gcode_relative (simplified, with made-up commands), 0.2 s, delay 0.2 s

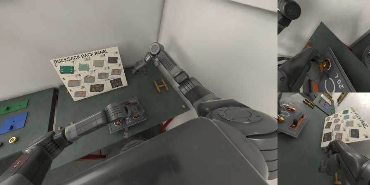R 523 -236 957, -1 0 -100, 26 97 0, 15, tips 17 26 106, 17 68 108, 6 43 74, -10 40 66, -22 39 60. L 276 -99 893, 24 1 -97, 1 100 1, 11, tips 18 -27 107, 18 -64 108, 7 -44 66, -10 -41 59, -22 -41 54. Base. Head -23 55. Camera 59 -30 1464, 53 -22 -82, -39 -92 0

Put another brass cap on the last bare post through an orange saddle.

T1 G91 G1 X0.0 Y0.0 Z0.0 A0.0 B0.0 C0.0 S14.5
T2 G91 G1 X-0.2 Y0.4 Z1.0 A0.0 B0.0 C0.0 S17.4
T2 M100 (thumb) 0.3 -0.7 -1.0
T2 M100 (middle) 0.0 0.1 1.4
T2 M100 (ring) 0.0 0.1 1.1
T2 M100 (little) 0.7 0.6 1.1
